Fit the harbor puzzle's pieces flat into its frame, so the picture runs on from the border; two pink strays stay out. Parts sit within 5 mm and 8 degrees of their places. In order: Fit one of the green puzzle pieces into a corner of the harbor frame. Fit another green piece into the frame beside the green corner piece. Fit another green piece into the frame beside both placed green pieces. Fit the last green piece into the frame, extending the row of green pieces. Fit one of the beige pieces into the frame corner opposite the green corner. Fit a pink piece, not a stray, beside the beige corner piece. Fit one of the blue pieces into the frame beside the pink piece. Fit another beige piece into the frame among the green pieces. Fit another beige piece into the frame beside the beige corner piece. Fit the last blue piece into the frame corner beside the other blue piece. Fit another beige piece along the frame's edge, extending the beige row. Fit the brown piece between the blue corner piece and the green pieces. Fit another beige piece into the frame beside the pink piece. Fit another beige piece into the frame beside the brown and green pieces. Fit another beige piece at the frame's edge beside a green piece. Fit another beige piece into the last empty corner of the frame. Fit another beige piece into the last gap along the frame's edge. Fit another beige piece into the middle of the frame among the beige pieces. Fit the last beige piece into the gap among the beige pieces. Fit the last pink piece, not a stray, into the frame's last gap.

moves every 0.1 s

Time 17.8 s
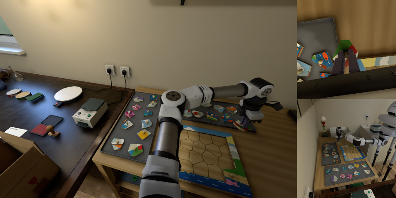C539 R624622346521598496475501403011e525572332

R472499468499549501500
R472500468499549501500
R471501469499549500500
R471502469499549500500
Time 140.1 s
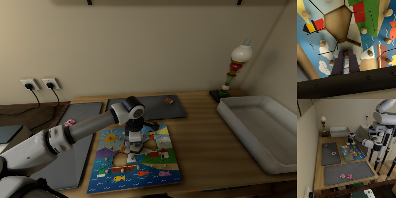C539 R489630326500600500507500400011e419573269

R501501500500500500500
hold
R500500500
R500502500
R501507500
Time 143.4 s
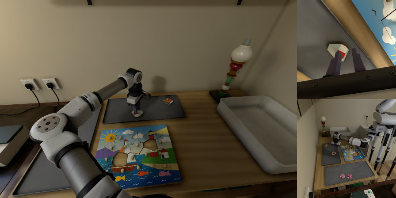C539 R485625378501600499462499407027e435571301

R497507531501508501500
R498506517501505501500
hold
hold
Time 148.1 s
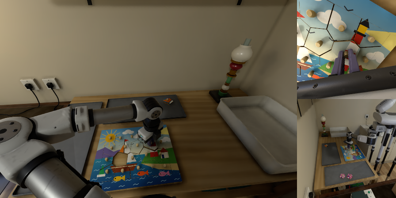C539 R505634329500600500573500569011e427559285

R500508500
hold
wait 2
R500500500500500500516
hold
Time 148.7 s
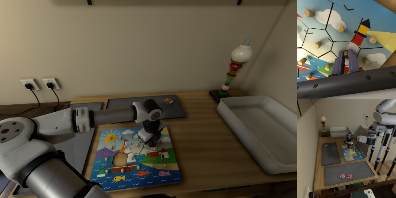C539 R505635329500600500573500569011e427560285

hold
hold
hold
hold
R500494500
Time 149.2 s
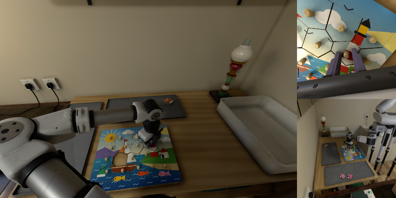C539 R505635329500600500573500569027e427560285

R500484500
R502477505
R505477513
R509483526
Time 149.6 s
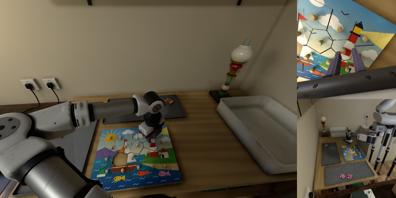C539 R506627332500600500573500569027e428556286

R514489539
R518493550500501500500e524504538
R521495557
R522496560500501500500
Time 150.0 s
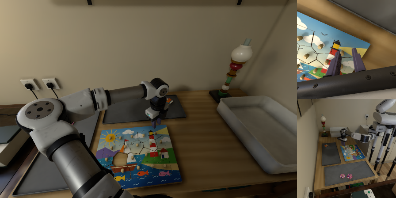C539 R513624352500600499573501568027e437557299

R523497562501501500500
R523498562501502500500
R522499562
R522501562
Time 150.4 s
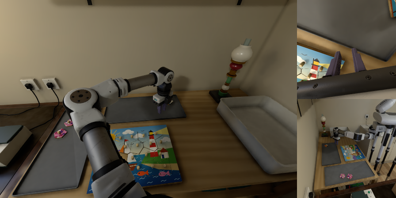C539 R522623377500600499575501567027e453559315

R522502562501501500500
R522504563
R522505563501501500500
R521505558501501500500
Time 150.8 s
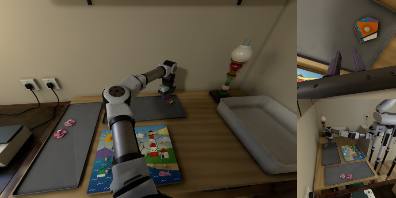C539 R531624402500600499575501566027e475564328

R518505551
R513506539
R509507526
R505506515501501500500
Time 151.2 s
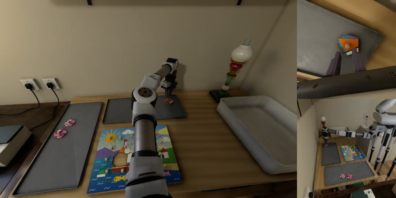C539 R536626416500600499576501565027e497569334

R501503507
hold
hold
hold
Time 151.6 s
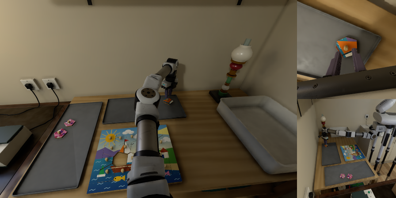C539 R537627417500600500576500565027e500570334

R500511500
R499522500
R499526500
R499520500500500501473
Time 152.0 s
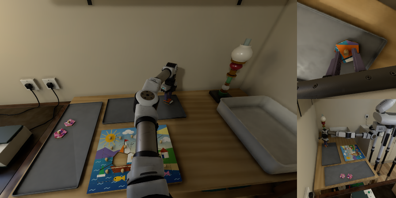C539 R536635417500600500576500565027e499573334

R500511499
R500504499500500500500
hold
hold
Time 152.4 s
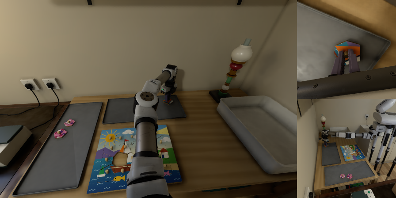C539 R536636416500600500576501565011e499574334

hold
R500498500
R500490500
R499480499
R495472492500498500500
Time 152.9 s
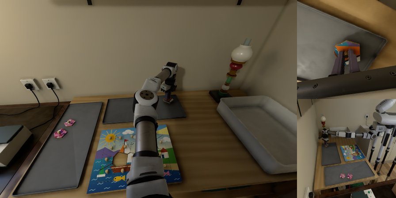C539 R536631416500600500576501565011e499572334

R489471483500496500500
R479478470500494500500
R472488458500492500500
R466495449499490500500
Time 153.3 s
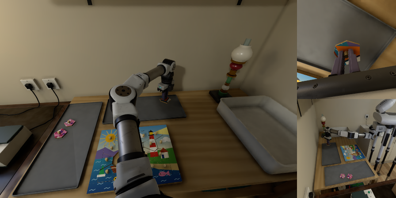C539 R527624403499600501570500571011e479565330

R464496444499489499500
R462497442499488500500e437490465
R462497442499488500500
R463498442499488500500
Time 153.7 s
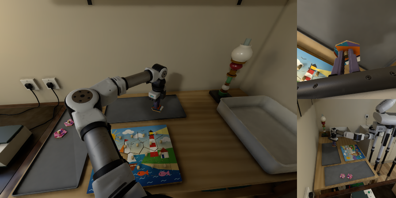C539 R513622380500600501558500582011e454559316

R462499442499488500500
R462500441499488500500
R462501442499488499500
R463501442499488499500
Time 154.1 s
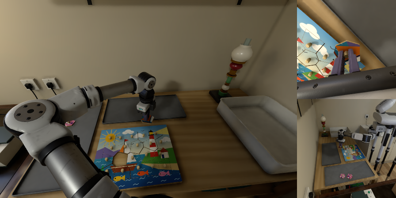C539 R497622357500600501543499590011e435555296

R463502442499488500500
R463503441499488500500e471496438
R463503441499488500500e474499433
R464504442499488499500
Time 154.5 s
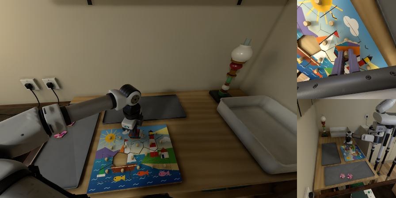C539 R483623333500600500528500596011e423553271

R465505443499489500500
R469505449499490500500
R473505457500492500500
R481512470500494500500
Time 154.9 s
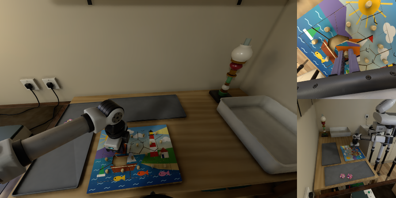C539 R471625314500600501515499599011e419553243

R488519481500496500500
R494516491
hold
hold
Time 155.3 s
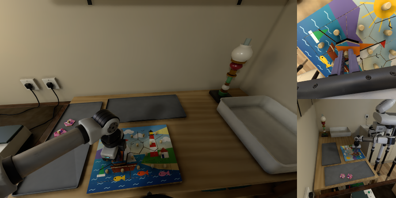C539 R469630310500600500513500599011e419555236

hold
R500505501
R500509501
R500512500
R500511500
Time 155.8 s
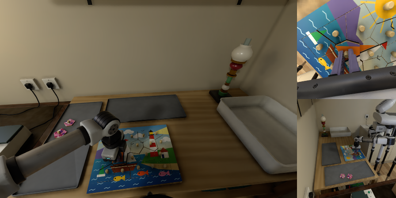C539 R469633310500600500513500599011e418556237

R500507500
hold
hold
R500500500499500500516
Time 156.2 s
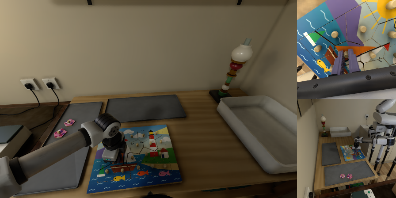C539 R469634310500600500513500599011e418557238

hold
hold
hold
hold
hold
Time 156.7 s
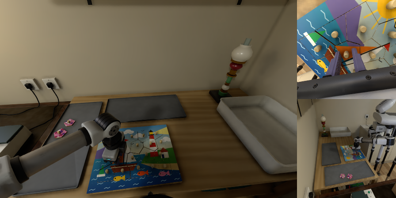C539 R469634310500600499513501599027e418557238

R500494500
R500484500
R500472500501499500540e504489493
R500464500500500500540e504487492
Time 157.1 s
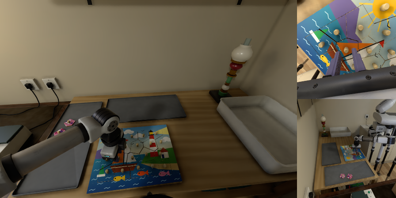C539 R469627310500600500512500599027e419554237

R500458500500500500540e505485492
R500453500500500500540e507483493
R501455500500500500540
R501463500500500500540e503492498
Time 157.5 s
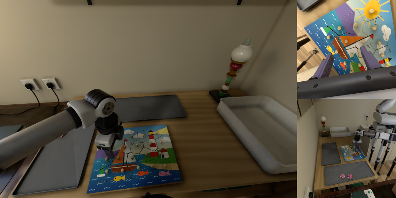C539 R469609311500600500512500599068e421548234

R500476500499500500540e499500500
R499489500499500500535e498504501
Re499502501
R500501500500500500500
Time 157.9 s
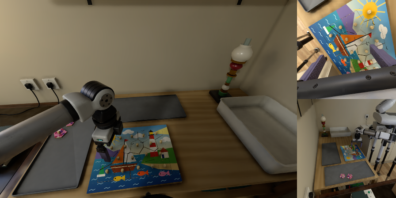C539 R469605310500600499512501599110e421548234

hold
hold
hold
hold
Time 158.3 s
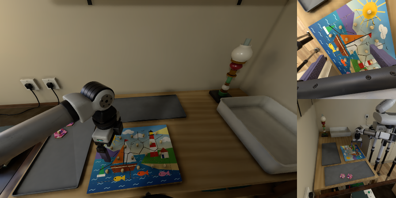C539 R469605310500600500512500599110e421548234

hold
hold
hold
hold
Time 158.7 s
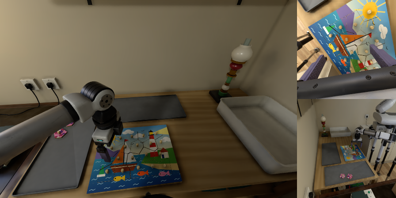C539 R469605310500600500512500599110e421548234

done
